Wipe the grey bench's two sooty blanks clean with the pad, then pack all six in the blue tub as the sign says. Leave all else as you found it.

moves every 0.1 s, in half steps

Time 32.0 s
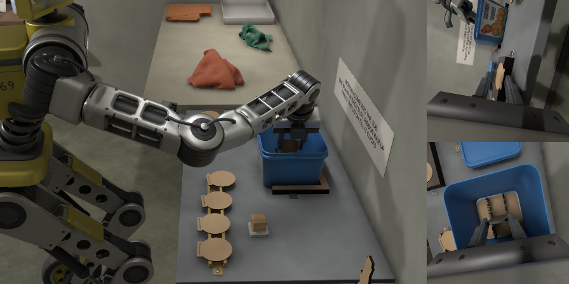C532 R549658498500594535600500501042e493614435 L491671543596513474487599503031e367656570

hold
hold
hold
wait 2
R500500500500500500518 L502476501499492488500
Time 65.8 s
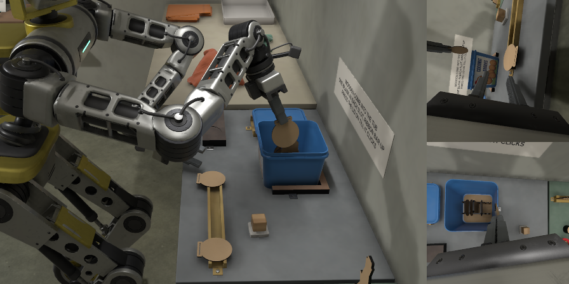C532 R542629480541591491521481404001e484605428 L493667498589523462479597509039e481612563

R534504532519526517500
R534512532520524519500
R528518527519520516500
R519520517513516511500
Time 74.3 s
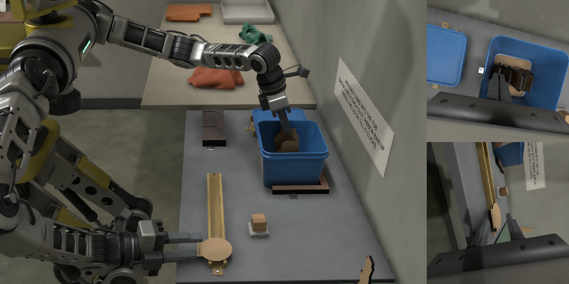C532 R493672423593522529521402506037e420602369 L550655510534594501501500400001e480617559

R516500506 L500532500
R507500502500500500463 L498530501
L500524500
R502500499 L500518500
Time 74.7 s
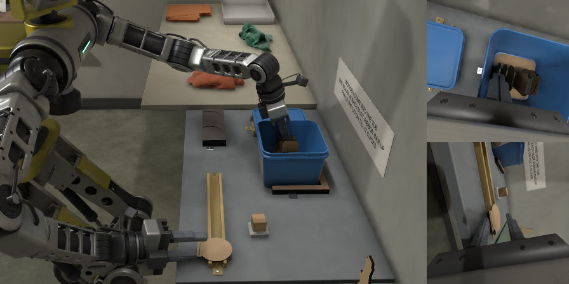C532 R495672423593522529521402506037e420603370 L550661510534594501501500400001e479619559

L500510500
hold
hold
hold
hold
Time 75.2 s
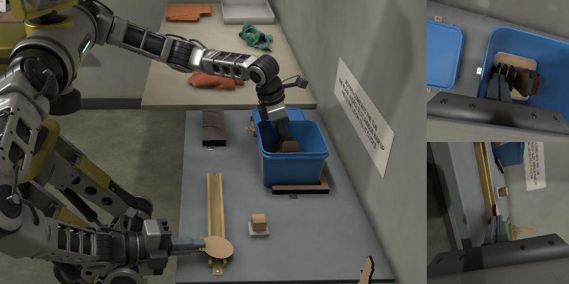C532 R495672423593522528521402506001e420603370 L550661510534594501501500400001e479620559

L500500500500500500510
L500500500500500500507
hold
hold
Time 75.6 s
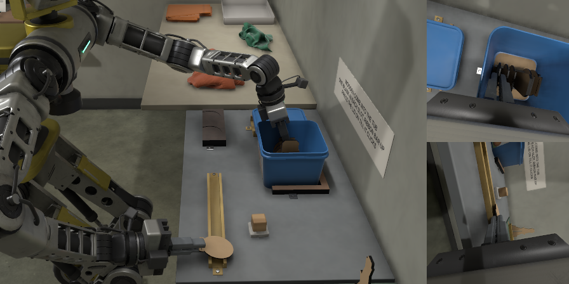C532 R495672423593522529521402506001e421603370 L550661510534594501501500400007e479620559

R500492500 L500492500
R500476500 L500478500
R507462504503506503500 L500456500
R518458514509514510500 L500438500
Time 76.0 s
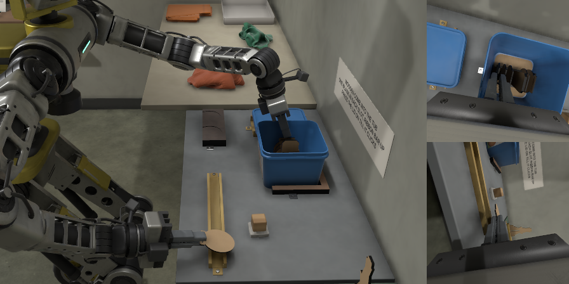C532 R496666424594524526523403504001e419600369 L550655510534594501501500400007e480618559

R529460523516520514500 L498434509497494503500
R535464528519522517500 L494444522493482506500
R538470531520524519500 L491462534490472509500
R538474533522526519500 L487480537491468511500
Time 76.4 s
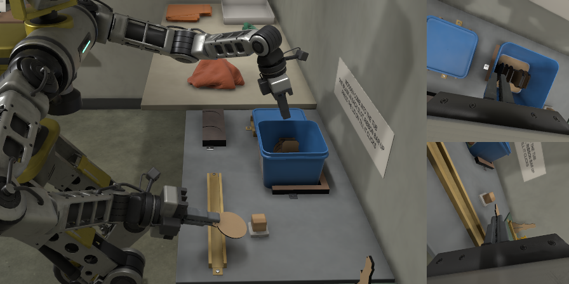C532 R503659430593533514535407485001e421600369 L548644516530595500516495401007e481613561

R539474535522526519500 L488494539491466511513
R539472535520526519500 L488502539489466511500
R539470535520526519500e564522522 L486506539489466511500
R539472535522526519500e569518524 L485510542491468511500
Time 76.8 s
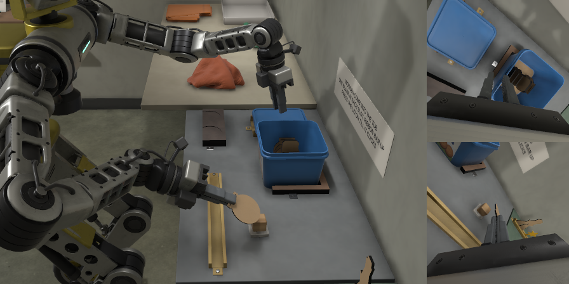C532 R512652437590544502542417464001e432606373 L545645524522598499541490409020e480615566

R539472535522524519500e566518527 L486514539491468511500
R539474535520526521500 L485516537489466511500
R539472535520526521500 L485518535489466511500
R537472537522526519500 L487518537488468510500
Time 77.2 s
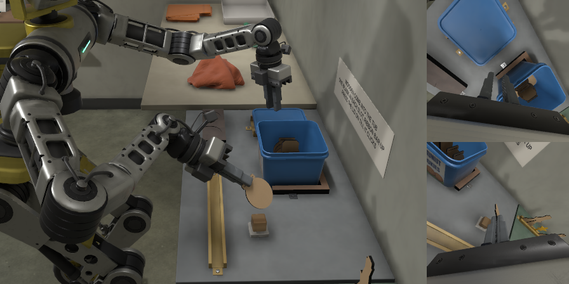C532 R520646445582557494545430444001e447610380 L542648532515599495562487423020e478618571

R537474537522526519500 L486520533490468509500
R537474537520526519500 L486520533491466511500
R537474537520524519500 L486522533489466511500
R536474540521524517500 L489522534489468511500
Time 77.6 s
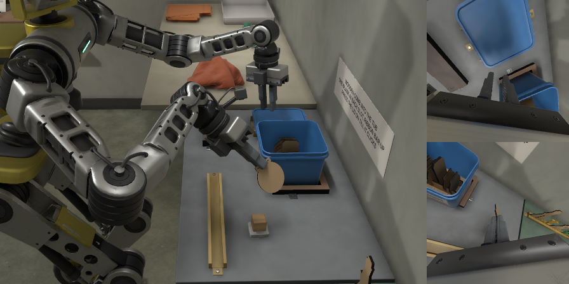C532 R528641453571569490542447426001e462611391 L539653539509599490580487442020e475622575

R536474540521526517500 L488524532489468511500
R536472540520526519500 L488524532491468511500
R538470539520524519500 L486524533491466511500
R538470539522524519500 L488524530489466511500
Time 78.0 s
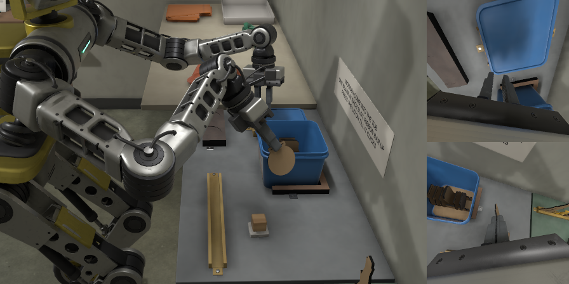C532 R536635462558580489533464412001e473609403 L537658546504599484593491464020e471626579

R536474540521526517500 L488524532488468510500
R535478544519526517500 L488526532490468509500
R534484549520524519500 L488526532491468511500
R533490551522524519500 L490526532489466511500
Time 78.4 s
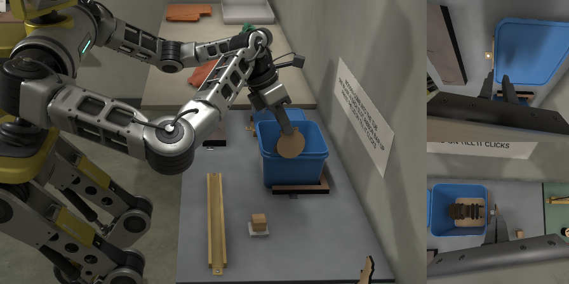C532 R543631470546588492521480404001e481606417 L535662552501597478599495485020e467629582

R531500554521526517500 L491522527490472509500
R531508558521526517500 L493514519493480506500
R525512551519520516500 L496508509497490503500
R516514535513514511500
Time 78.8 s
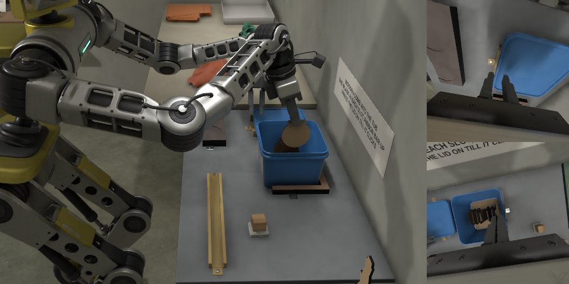C532 R549632482533594499505497400001e485604432 L533666557501596472600500501020e464632585

R509514518
R504508507502502501500 L500500500500500500500
hold
hold
hold
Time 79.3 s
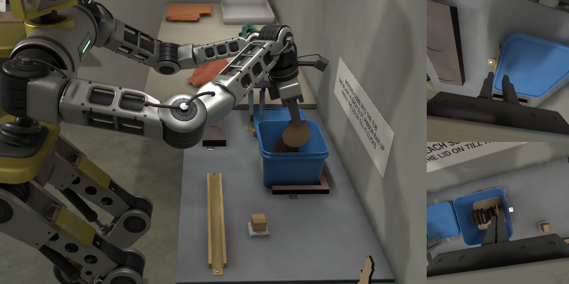C532 R550634484531595501502500400001e485604435 L533666557501596472600500501020e464632585

hold
R500540500500502500504 L499514496
R498580499 L498528492501498502500
R498594499 L499532490
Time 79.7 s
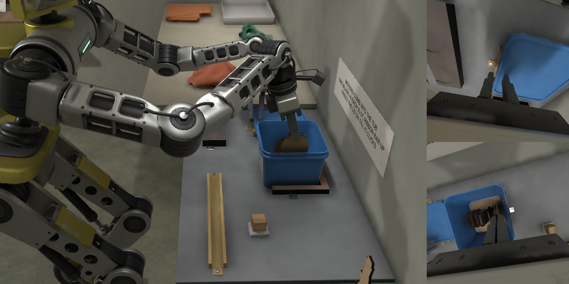C532 R550645484531595500501500400002e484608434 L533670556500596472600501502020e464633584

R500578500499500498500 L500520494
R500558500 L499510498
R500542500 L500506500500500500494
R500532500
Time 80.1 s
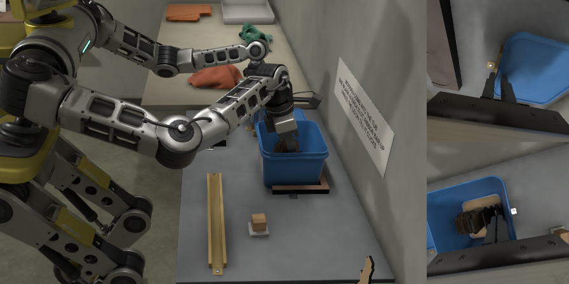C532 R550656484531595500501500400002e482615434 L533672555500596472600501502014e464634583

R500530500 L500502500500500500496
R500526500
R500518500 L500500500500500500497
R500508500
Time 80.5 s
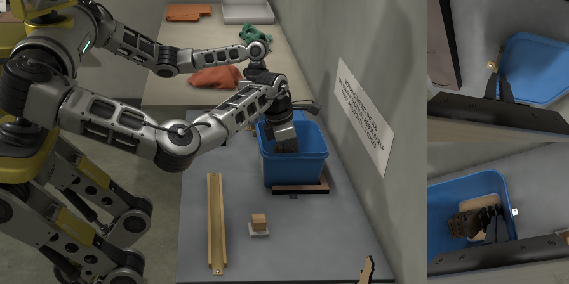C532 R550661484531595500501500400002e481617434 L533672555500596472600501502008e464634583

hold
R500500500
hold
R500500500500500500510
R500500500500500500506
hold
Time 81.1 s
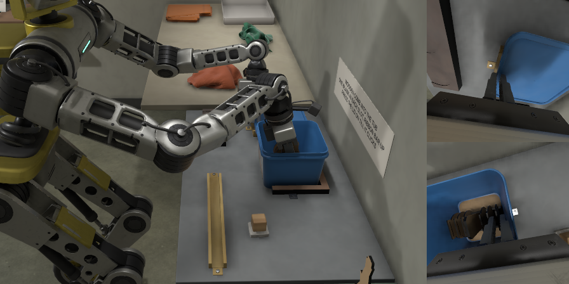C532 R550661484531595500501500400007e481617434 L533672555500596472600501502008e464634583

hold
R500498500 L500498500
R500484500 L500486500
R501468502 L501466496
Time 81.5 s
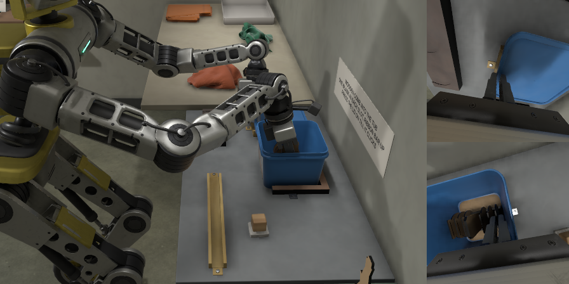C532 R550660484531595500501500400005e482617434 L533671555500596472600501502008e464633583

R500446500 L501442481498500499500
R497432497500498500500 L501424465496500499500
R484434481504490491500 L501414450492500500500e525464499
R469448465505482482500 L502412439490498501500e529450508
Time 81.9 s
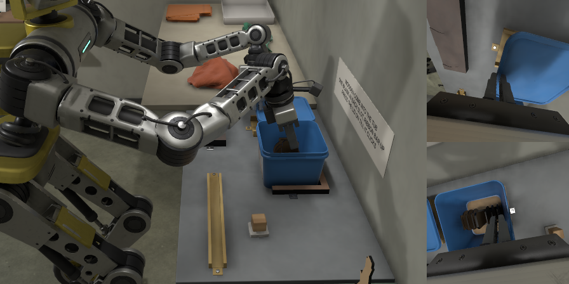C532 R549647483534594502504501400005e482612430 L533656548500595469600500502008e467629583

R457472450506476478500 L500422425492498502500e532444504
R451490445508474477535 L499440413497500505500e537446484
R448504442508472475500 L497460401502502508500e539450462
R447512444508472475500 L498476395505502509500e538458444
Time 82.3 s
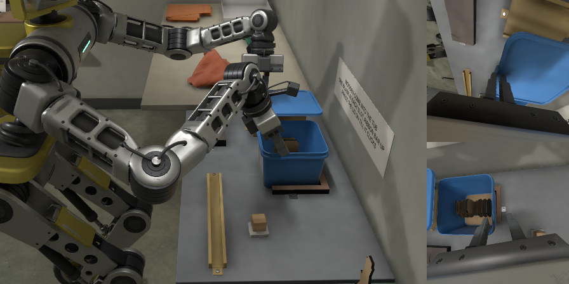C532 R539644471549586514523503403040e472618407 L533643530497595467600504503008e475617580

R448518446508472475500 L500484394505502509500e536466428
R448524446508472475500 L500484394505502509500
R448530446508472475500 L497486393505502509500
R449534450508474477500 L496488397505502509500
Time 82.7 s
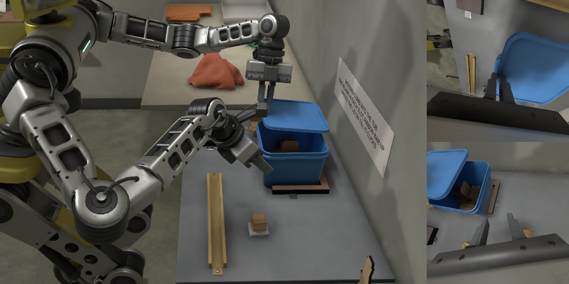C532 R527648460559575530543502410040e452620387 L533639507490595471599511501008e482610562

R460530459505478482500 L497492422502500508500
R472522473504484486500 L499496451500500506500
R484512488502492493500 L500500477
R495504495501498498500
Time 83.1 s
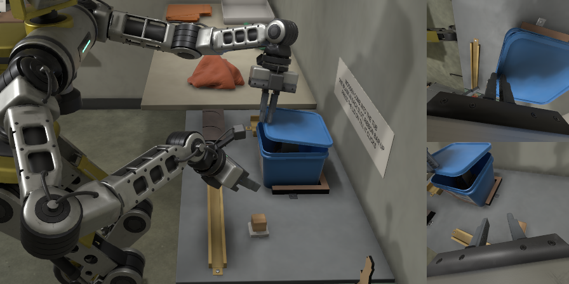C532 R521653453563567540553500415040e438616378 L532638495485595472599516501008e483606550

hold
R500500500500500500500
hold
hold
L500510500
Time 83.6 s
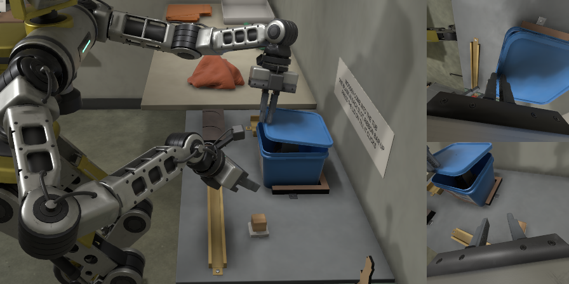C532 R520653453563567540554500416040e438615377 L532639495485595472599516501008e483606551

L498520501501498502500
L498522501
L500516500
L498508501
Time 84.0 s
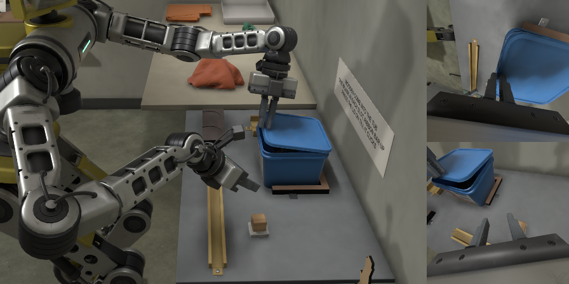C532 R520653453563567540554500416040e438615377 L532642495485595472599516502008e483608551

L494502500
L490500501
L489502499499500498500
L492514500501500489500
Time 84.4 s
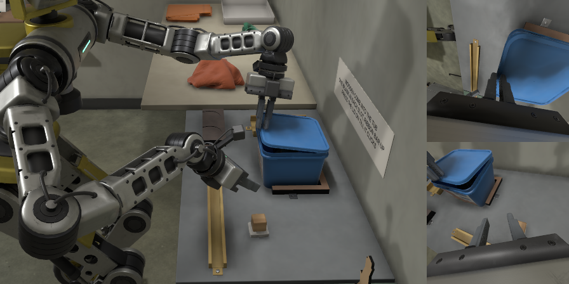C532 R521653453563567540554500416040e438615377 L530643495486595472599515502008e482610552

L492528500501500481500
L494526500500500484500
L496516499499500490500
L496510499500500492500
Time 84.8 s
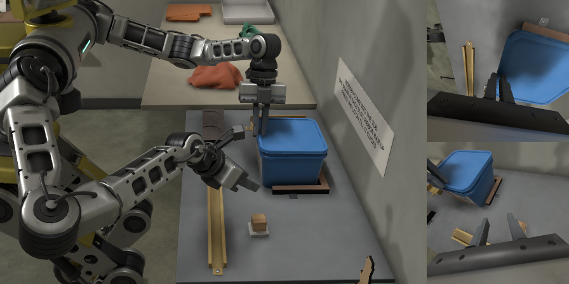C532 R521653453563567540554500416040e438615377 L529648495497596472600504502008e480616557

L496510501500500492500
hold
L500502500
hold
hold
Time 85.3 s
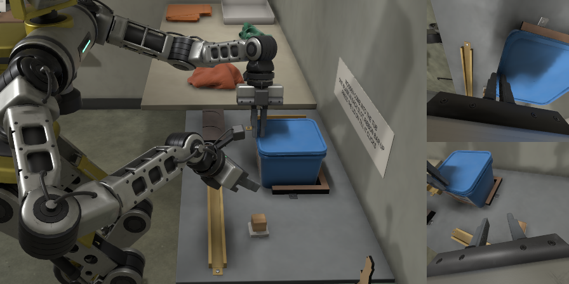C532 R521653453563567540554500416040e438615377 L528649495500596472600501502008e480618559

L500500500500500500509
hold
hold
L500500500
L500496500
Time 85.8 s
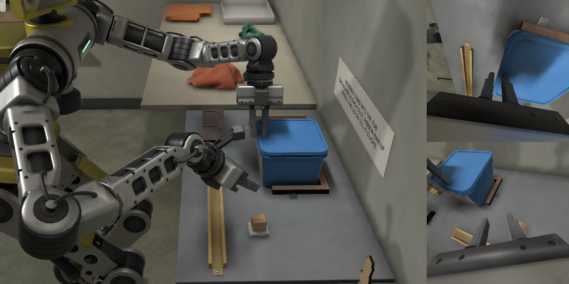C532 R520653453563567540554500416040e438615377 L528649495500596472600501502017e480618559

L500482500
L504470501501500498500
L524478504505496488500
L547494506511492478483
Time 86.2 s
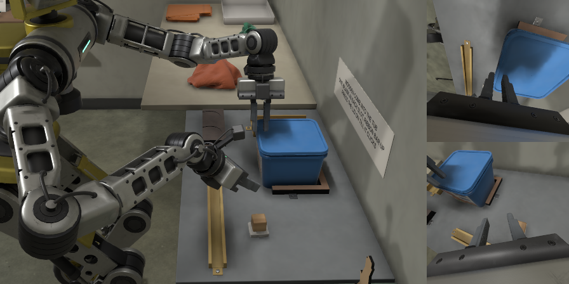C532 R520653453563567540554500416040e438615377 L530644496503596474600497503017e481615559

L558502509513490473500
L560502508513490472500
L561502510511490472500
L557504509511492474500
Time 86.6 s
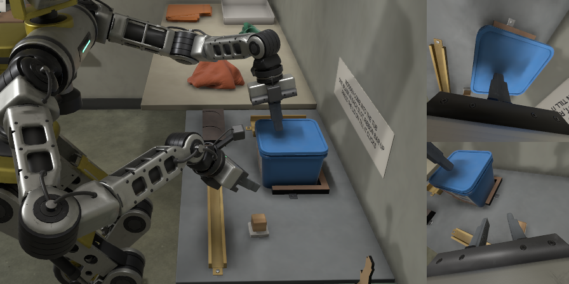C532 R521653453563567540553500416040e438615377 L543645497524596483597477509000e482612556

L544516502508494483500
L531528493502498493500
L517522493
hold
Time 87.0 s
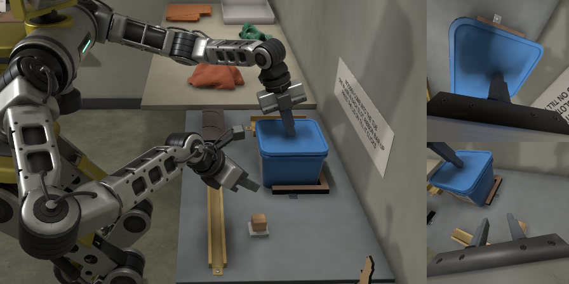C532 R520653453563567540553500416040e438615377 L550649497532594487595470511000e482612553

hold
hold
L500512500
L502520499
L502528499
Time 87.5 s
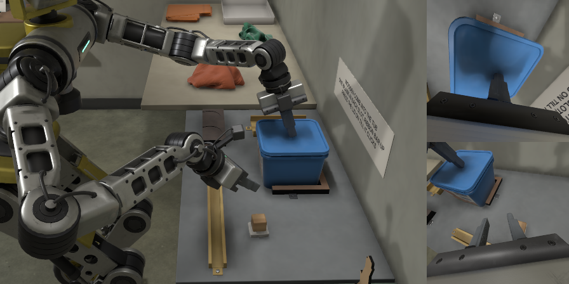C532 R520653453563567540554500416040e438615377 L551649497532594487594469511000e482612553

L500534500
hold
L499534502
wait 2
L501538502
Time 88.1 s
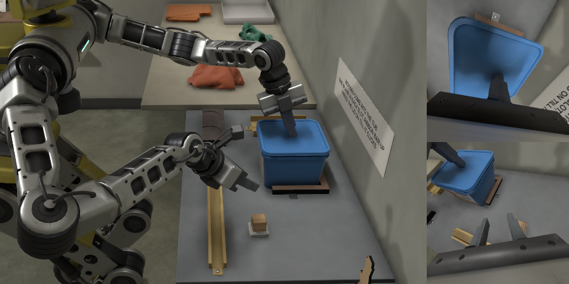C532 R520653453563567540554500416040e438615378 L551649497534593487594468511000e482612552

L501542502
L499544502
L499544502
hold
hold
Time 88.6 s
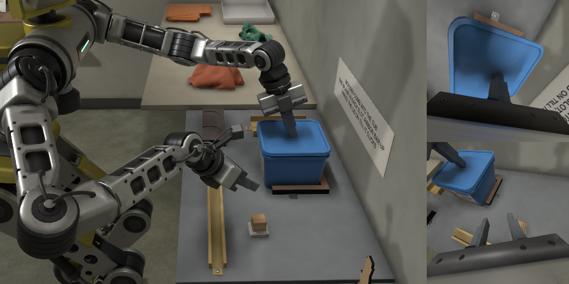C532 R520653453563567540554500416040e438615378 L551649496534593487594467511000e482612552

L499510502
L496482501500500508520
L477474500494504514500
L454478498489508522500e502494520
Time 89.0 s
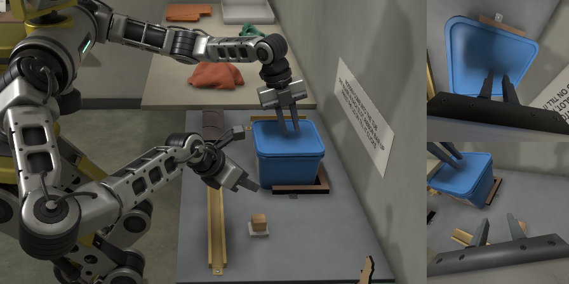C532 R520653453563567540554500416040e438616377 L548646496526595484596475509020e482610552

L444488501489510526500
L442490500487510528500
L442490500487510528500
L446490500489510526500
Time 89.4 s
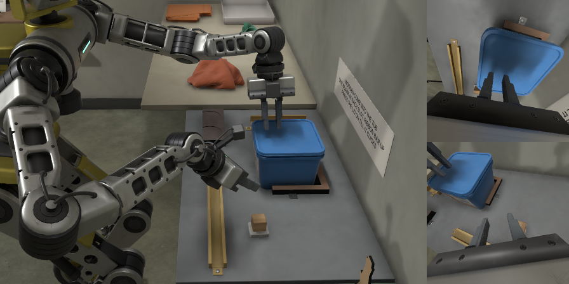C532 R521653453563567540554500416040e438616377 L536643496506596474600495504020e482612557

L457494502494508516500
L471500500
L485502498
hold
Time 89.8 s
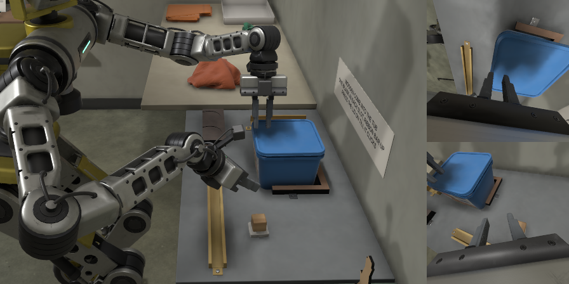C532 R521653453563567540554500416040e438616377 L531643496501596473600500501020e481614559

hold
hold
L500500500
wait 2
L486510496498498501500
L475522492498496501500
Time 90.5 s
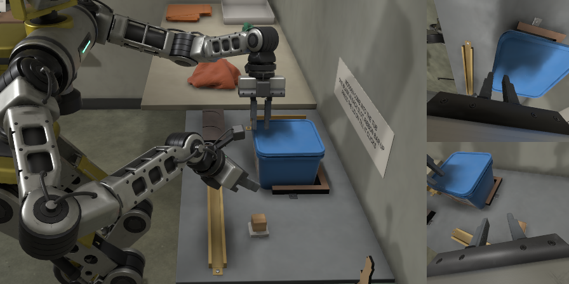C532 R521653453563567540554500416040e438616377 L530644496500596472600500501020e481615559

L481528491
L494524493
L500516494
L501508498
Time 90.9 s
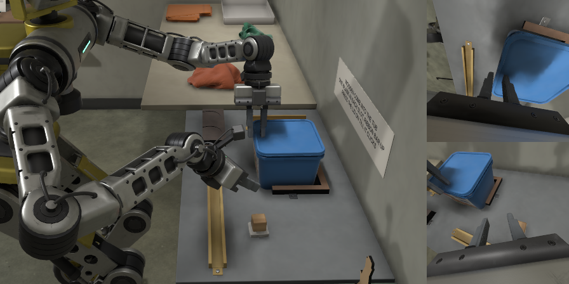C532 R521653453563567540554500416040e438616377 L527649494501596472600500503020e479618560

hold
hold
L500500500500500500494
hold
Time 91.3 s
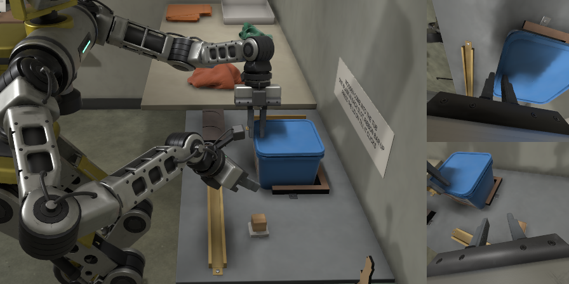C532 R521653453563567540554500416040e438616377 L527649494501596472600500503014e479618559

L500500500500500500495
hold
L500500500500500500497
hold
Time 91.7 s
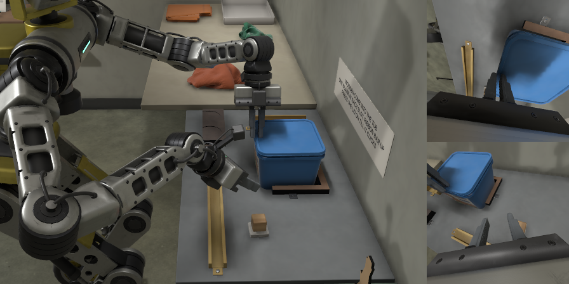C532 R521653453563567540554500416040e438616377 L527649494501596472600500503008e479618559

L500500500500500500497
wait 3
L500496500
L500492500
L500492500
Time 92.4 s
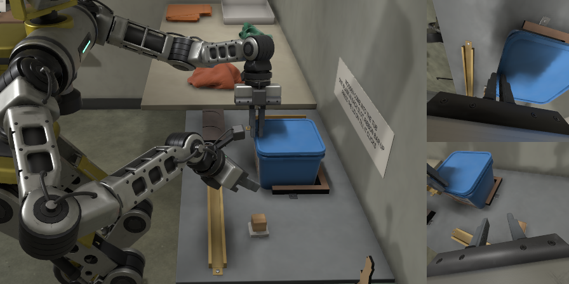C532 R521653453563567540554500416040e438616377 L527648494501596472600500503008e480618559

hold
hold
hold
L500494500
L500484500501500502500
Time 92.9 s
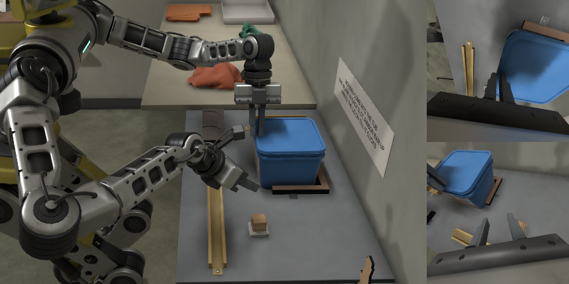C532 R521653453563567540554500416040e438616377 L527647494501596472600500503008e480618559

L504470501499500511500
L508460500500500521500
L508460500500500523500
L506466500499500517500
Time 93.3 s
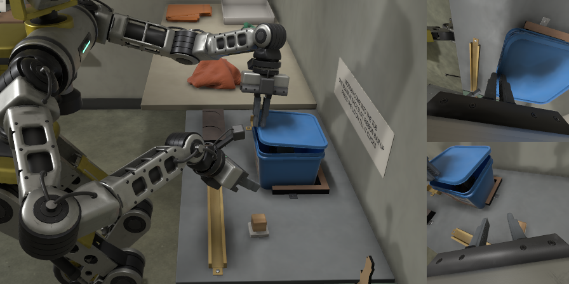C532 R521653453563567540553500416040e438616377 L529640494489595472599512503008e482611554

L504480501
hold
hold
hold
hold
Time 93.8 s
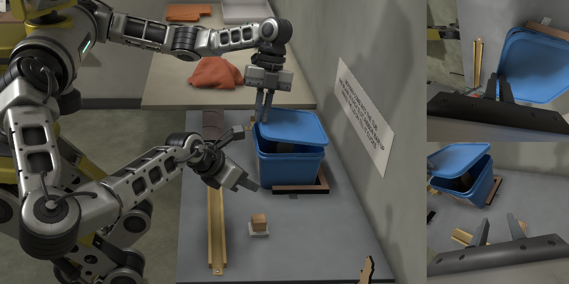C532 R520653453563567540554500416040e438616377 L529637494486595471599515503008e483608553

L502516501
L502530501
L502528501
L500518500502502499500
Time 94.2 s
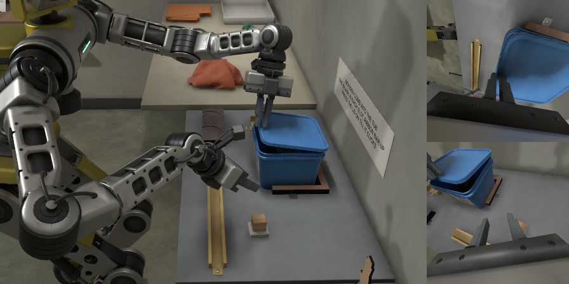C532 R521653453563567540554500416040e438616377 L529642495486595471599515503008e482610553

L496508499
L493504498500500500500
L492506500499500498500
L490512501500500494500
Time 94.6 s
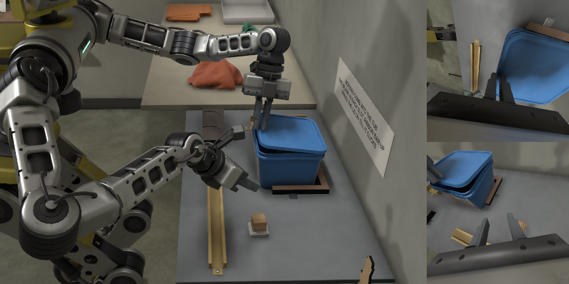C532 R521653453563567540554500416040e438616377 L528643495487595472599514502008e482612554

L492518500501500489500
L494520500500500485500
L496516499499500488500
L498514499499500490500
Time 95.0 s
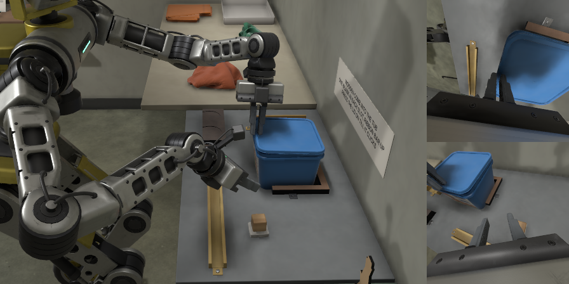C532 R520653453563567540554500416040e438616377 L527647494496596472600505502008e480617558

L500512500500500492500
L500510500500500494500
L498506501501500496500
hold
